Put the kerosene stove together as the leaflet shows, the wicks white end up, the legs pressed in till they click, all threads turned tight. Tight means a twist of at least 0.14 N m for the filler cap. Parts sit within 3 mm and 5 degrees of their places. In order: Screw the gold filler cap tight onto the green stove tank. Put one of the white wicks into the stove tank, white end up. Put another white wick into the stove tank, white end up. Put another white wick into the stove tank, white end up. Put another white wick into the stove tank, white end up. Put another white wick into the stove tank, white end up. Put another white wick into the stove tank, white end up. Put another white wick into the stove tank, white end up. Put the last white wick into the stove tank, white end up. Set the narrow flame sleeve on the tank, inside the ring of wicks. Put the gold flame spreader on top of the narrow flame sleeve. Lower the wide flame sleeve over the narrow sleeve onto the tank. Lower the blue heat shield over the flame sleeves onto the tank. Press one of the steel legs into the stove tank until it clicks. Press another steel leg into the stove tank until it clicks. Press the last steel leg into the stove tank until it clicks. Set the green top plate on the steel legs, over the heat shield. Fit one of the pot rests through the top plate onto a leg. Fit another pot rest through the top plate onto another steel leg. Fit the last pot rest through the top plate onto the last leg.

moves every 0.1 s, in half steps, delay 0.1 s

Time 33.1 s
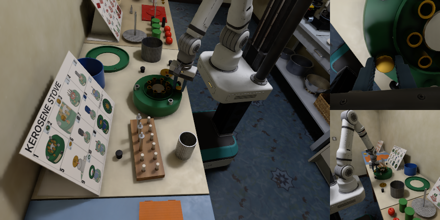C548 R538661432500600500412500547030e576526468

hold
hold
R500500500500502500510
hold
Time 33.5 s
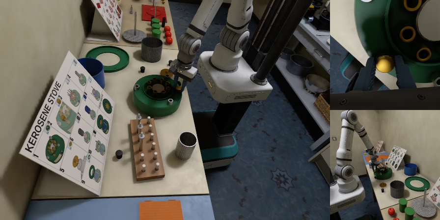C548 R538661432500600500415500553029e577526468

hold
hold
hold
hold
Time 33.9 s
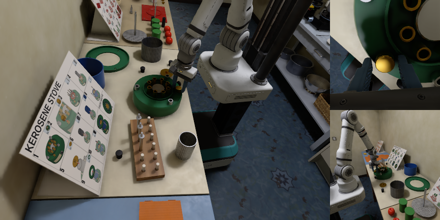C548 R538661432500600500416500554039e576526467

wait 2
R500488500
R500476500500500498496
R498466498
R494462491500498500496
R476460466500492500496
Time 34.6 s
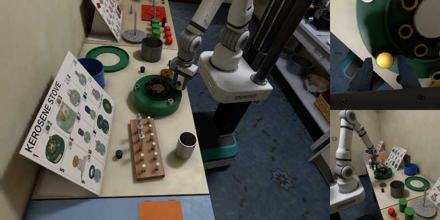C548 R538657432500600500416500554035e579525470

R459460440500484500500
R438472415500468500496
R429486401500456500496
R423496392500448500495
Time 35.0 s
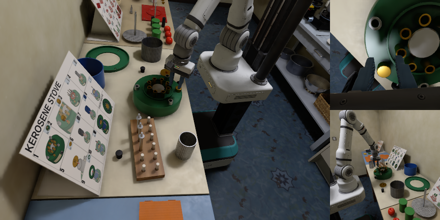C548 R529649419500600500408500539031e575527464

R423502392500448500500
R429510399498452500500
R437518411498458500500
R451530432498474500500
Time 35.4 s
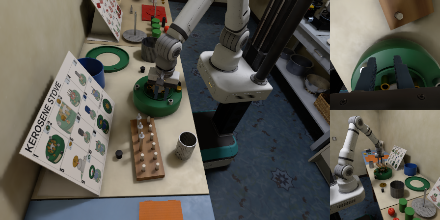C548 R515649399501600500400501508026e566535453

R465536452
R483534476500498502500
R494524491
R498512498
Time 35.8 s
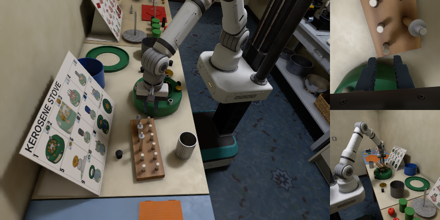C548 R508656388501600500400501496026e558544444

hold
hold
hold
R500512502
R500526502
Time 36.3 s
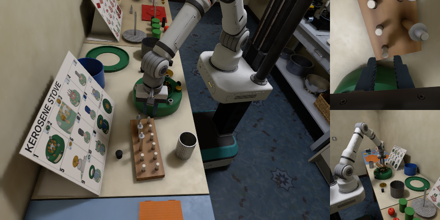C548 R507658388501600500400501496026e558544443

R502542502
R502546500
R500540500
R500528500
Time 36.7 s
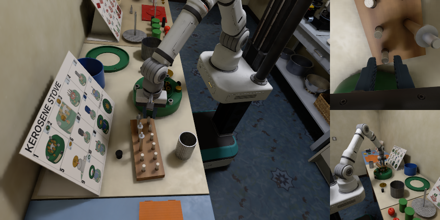C548 R507666388501600500400501496026e555548440

R500514502498500500500
hold
hold
R500498500500500500474
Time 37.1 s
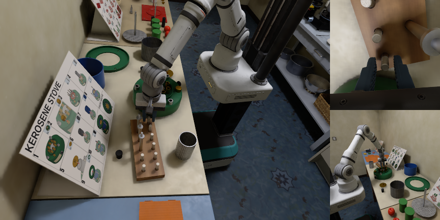C548 R507669388501600499400501496026e554549440

hold
hold
hold
hold
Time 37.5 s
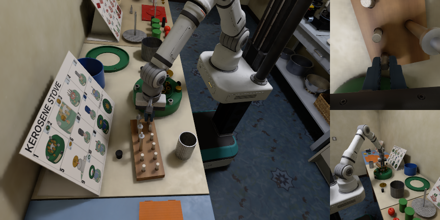C548 R507669388501600499400501496010e554549440

hold
R502500500
hold
hold
hold
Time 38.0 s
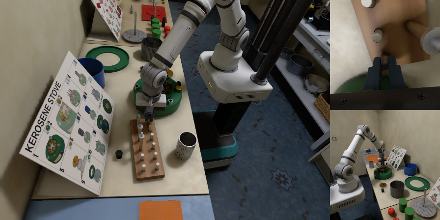C548 R507669388501600499400501496010e554549440

R500490500
R500478500
R500468500
R500464502
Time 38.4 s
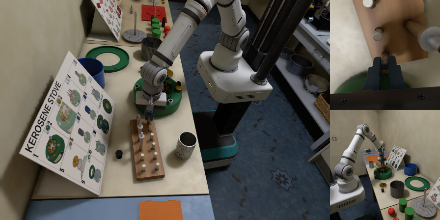C548 R507666388501600499400501496010e555548440

R502458509
R508448520
R519440547502498500500
R528436571502494500500
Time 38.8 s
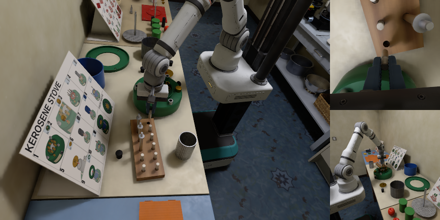C548 R509655393501600499400500495010e560541447

R536440591500490500500
R540446602500488498500
R543452607500488498500
R541456607502488498500
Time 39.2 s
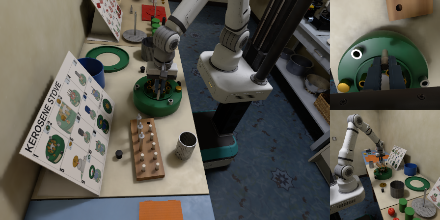C548 R517644413501600499401501488010e571529463

R540464602502490500500
R535478593502490500500
R529498574
R520514551
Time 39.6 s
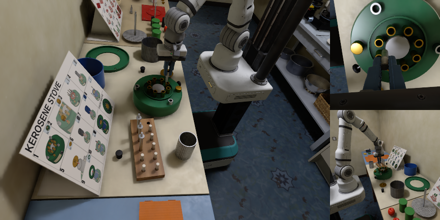C548 R524639432500600499402500481010e582523476

R510522529
R503520513
R502512502
hold
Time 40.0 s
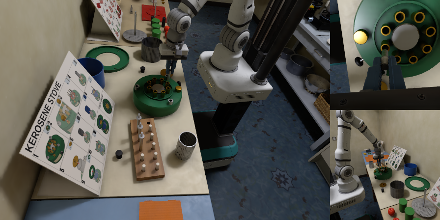C548 R526643436501600500402501481010e581523476

hold
hold
R500508500
R498516502
R498518502
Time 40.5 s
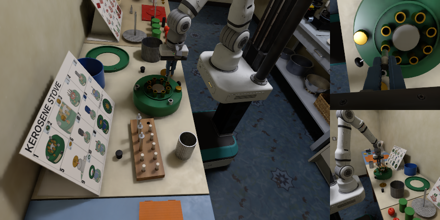C548 R526644436501600500402501481010e580523476

R500516500
R500516500
R500520500
R500526500
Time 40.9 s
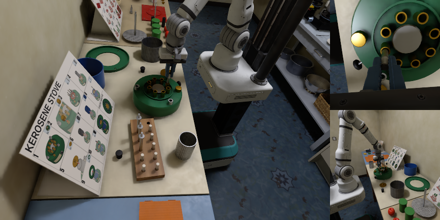C548 R525648436501600500402500481010e578524474

R500530500
R500528500
R500522500
R502510500
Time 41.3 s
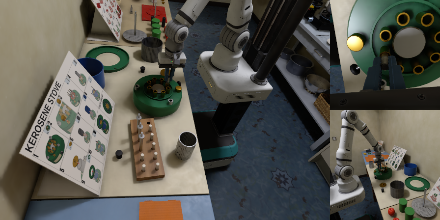C548 R525654436501600500402501481010e574525471

hold
hold
hold
R500500500500500500512
hold
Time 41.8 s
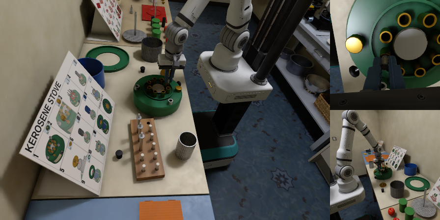C548 R525654436500600500402500481010e574526471

hold
hold
hold
hold
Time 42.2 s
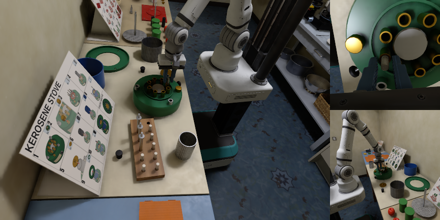C548 R525654436500600500402500481022e574526471

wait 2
R500488500
R500474500
R500464500
R500464498500500500504
R495462485
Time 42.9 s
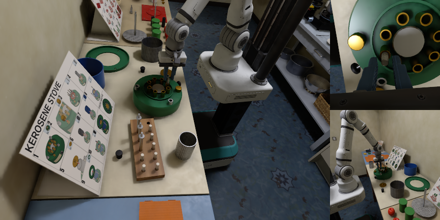C548 R525649436500600500402500481022e578524474

R492462472500496500500
R491472465500478500500
R491486467500456500500
R490494469500436498500
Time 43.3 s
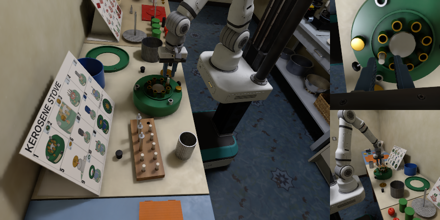C548 R524642430500600500404500471026e579524473

R490498469500426498500
R490498469500422500500
R492500470500420500500
R492500470498420500500
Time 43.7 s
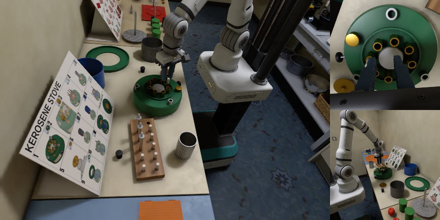C548 R522642424501600500432501427026e576525470

R492502470498420500500
R492504470500420502500
R492504470500420502500
R490504469500420500500
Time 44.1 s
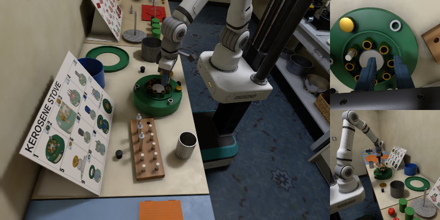C548 R521642418501600500476500403026e575527467

R490504471500420500500
R492504470500420500500
R494504470500420500500
R492504470500420500500
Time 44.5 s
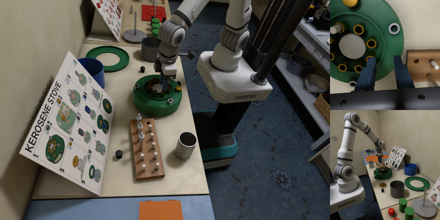C548 R519643412501600500533500406026e572529463

R490504469498420500500
R492506470498422500500
R492504470500422500500
R492506472500420500500
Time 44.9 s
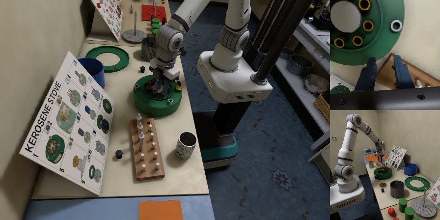C548 R517644405501600500583499444026e569532458

R492504472500420500500
R492504472500420500500
R492504470500420502500
R492506470498420502500
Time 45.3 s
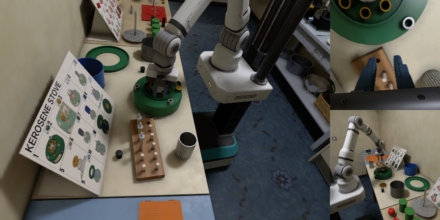C548 R515645399501600500600499498026e567534454

R492506470498420500500
R490504469500420500500
R492506470500420500500
R492508472500420500500
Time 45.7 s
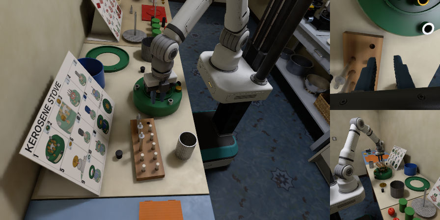C548 R513646393501600500588499547026e565536450

R492508472500420502500
R492510472500420502500
R494510470498422500500
R494512472498428500500
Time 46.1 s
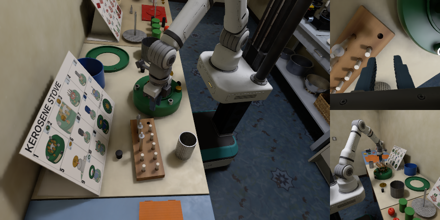C548 R512648387500600500548500587026e563540446

R492516472500440500500
R490526469500464500500
R491536467500486500500
R495534476
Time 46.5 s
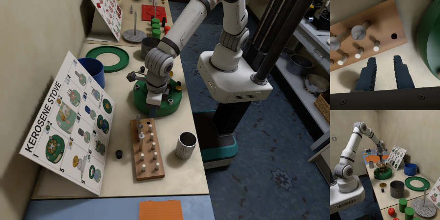C548 R510652381501600500509500600026e560544441

R498526489
R500512498
R500504500
hold
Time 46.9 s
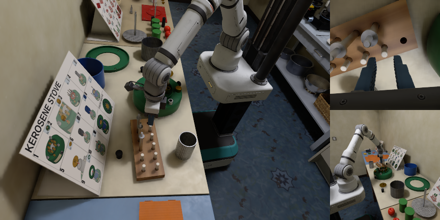C548 R509657378501600500508500600026e558548438

hold
hold
R500512500
R500528500
R502544500
